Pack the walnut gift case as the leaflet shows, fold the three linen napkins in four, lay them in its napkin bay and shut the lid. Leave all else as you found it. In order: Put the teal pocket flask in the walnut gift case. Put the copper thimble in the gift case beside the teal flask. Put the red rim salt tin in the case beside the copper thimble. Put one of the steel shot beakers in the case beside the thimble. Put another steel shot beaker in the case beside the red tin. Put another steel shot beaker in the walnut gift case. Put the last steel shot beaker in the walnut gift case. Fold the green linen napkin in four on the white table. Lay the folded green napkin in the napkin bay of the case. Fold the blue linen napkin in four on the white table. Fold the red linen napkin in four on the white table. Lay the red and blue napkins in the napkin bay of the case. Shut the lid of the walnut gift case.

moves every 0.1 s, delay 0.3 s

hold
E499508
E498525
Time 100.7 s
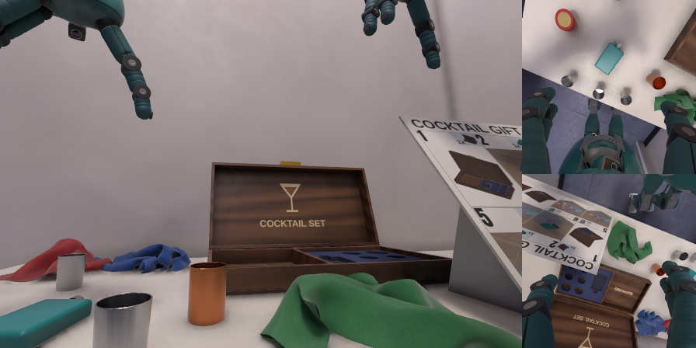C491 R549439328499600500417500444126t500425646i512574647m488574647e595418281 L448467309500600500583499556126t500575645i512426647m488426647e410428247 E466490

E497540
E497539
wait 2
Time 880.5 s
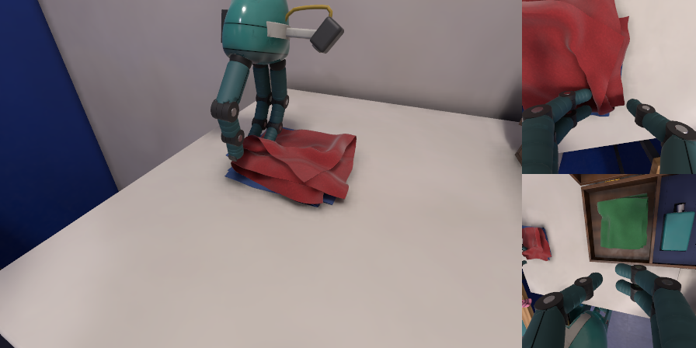C536 R606490276472595514585532458015t500483645i512516647m488516646e620431194 L498535318492598484453482413043t500531646i512471647m488470647e431460317 E526535

L496500492
L497499492
L497499492
L497500492
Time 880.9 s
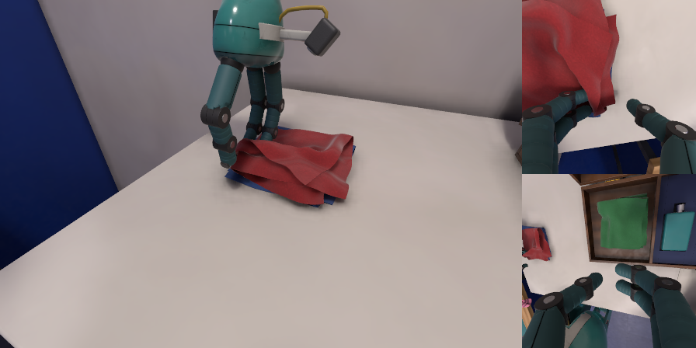C536 R606490276472595514585532458015t500483645i512516647m488516646e620431194 L497535314492598484453482413043t500531646i512471647m488470647e429460316 E526535

L497500493
L497499494
hold
L499500499
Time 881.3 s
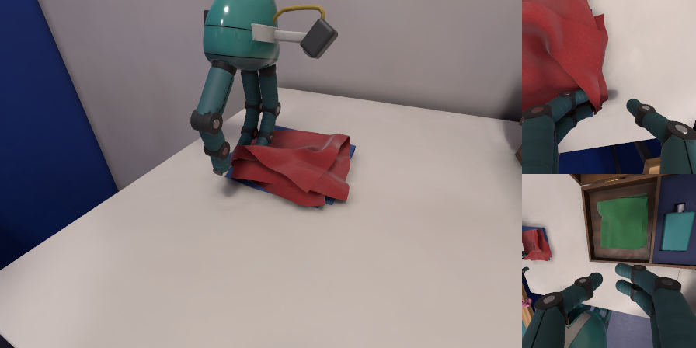C536 R606490276472595514585532458015t500483645i512516647m488516646e620431194 L495535311491598484453482413043t500531646i512470647m488470647e427460316 E526535

hold
hold
hold
hold
R497501502500500499500t500496500i500503500m500503500
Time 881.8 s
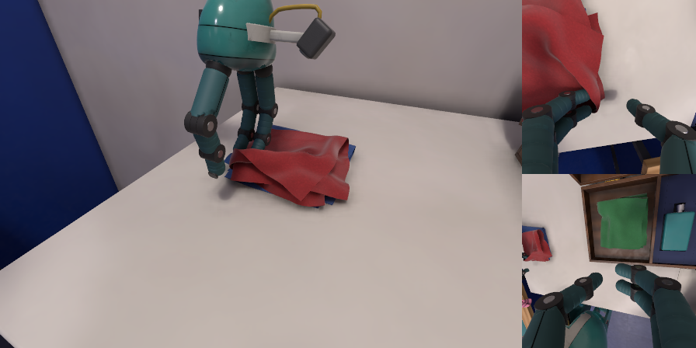C536 R606490276472595514585532458015t500483645i512516647m488516646e620431194 L495534310491598484453482413043t500531646i512470647m488470647e427460316 E526535

R493502504
R487504508499500499500 L500500500501500500500
R481505511499500499500t500499500
R475507515499500498500 L500501499502500499500
R471508518
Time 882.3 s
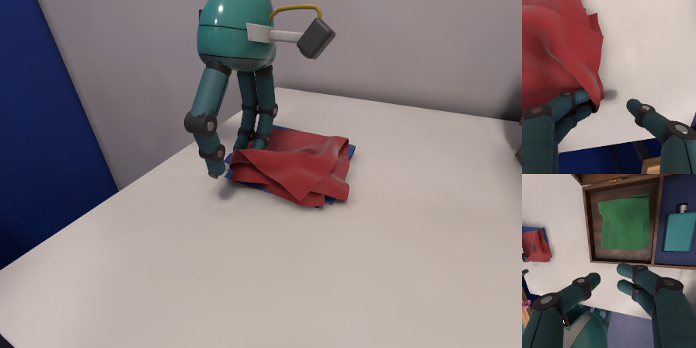C536 R603491278473595514585530458022t500480645i512518647m488518647e620431196 L495534310491598485453483413043t500531646i512470647m488470647e427460316 E526535

R469509518499500498500 L500501500502500499500
R470509518499500498500e490494526 L500500500502500499500
R470508519499500498500 L500500500502500499500
R470508519499500498500 L500500500
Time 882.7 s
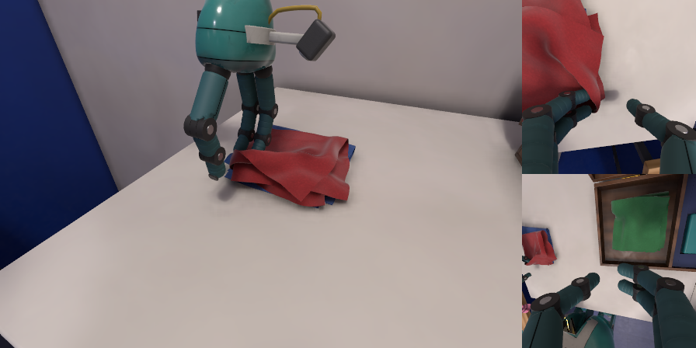C536 R591495285476596512586527457022t500480645i512519647m488519647e618430205 L495535310493599487453485413043t500531646i512470647m488470647e426460316 E526535

R470509519500500498500 L499501500501500499500
R470509518500500498500 L499501499502500498500
R469509518499500498500
R469508519499500498500e480497529 L500500500502500499500
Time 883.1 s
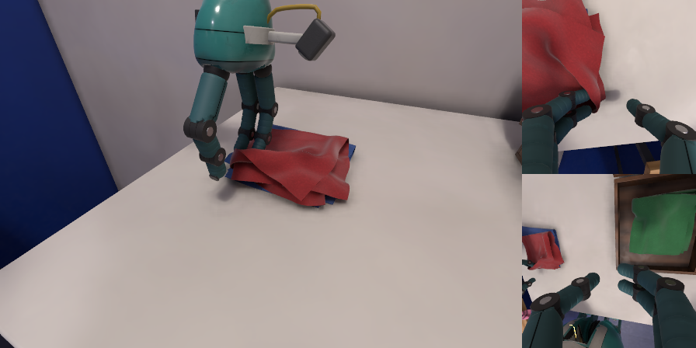C536 R579498293479597511587524457022t500480645i512519647m488519647e612428217 L495535310494599490453488413043t500531646i512470647m488470647e425459316 E526535

R470509519499500498500 L500501500
R470509518499500497500 L500501500502500499500
R470512517499500497500 L500502499502500499500
R470512518499500497500 L500500499502500499500
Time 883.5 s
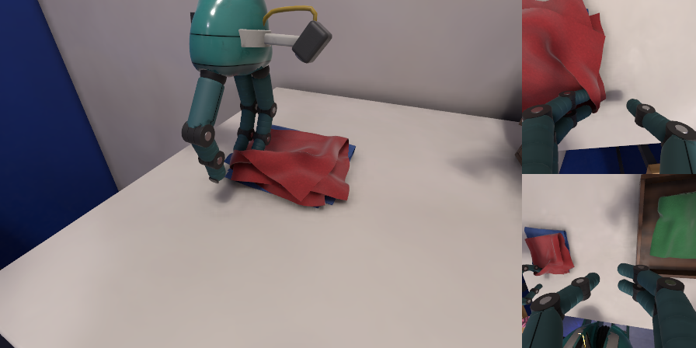C536 R565502301482598509588520457022t500480645i512519647m488519647e604428230 L495535310496600493453492412043t500531646i512470647m488470647e424459315 E526535

R471513517499500497500 L500500500502500499500
R471515516499500497500 L500501500502500499500
R471515516499500497500e472506524 L500501499502500499500
R471516516499501497500e470507524 L499500499502500498500
